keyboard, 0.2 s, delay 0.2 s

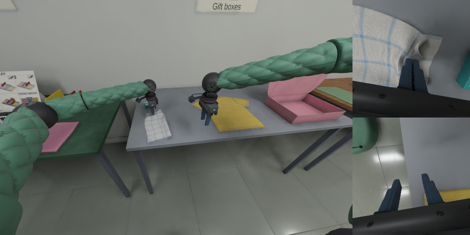R 154 408 484, 0 100 0, -25 0 97, 40. L -173 515 700, -2 100 5, -29 -5 96, 2. Base. Camera 550, 0 63 78, 100 0 0

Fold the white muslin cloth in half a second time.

L> a3 f3 w9 k1 z17
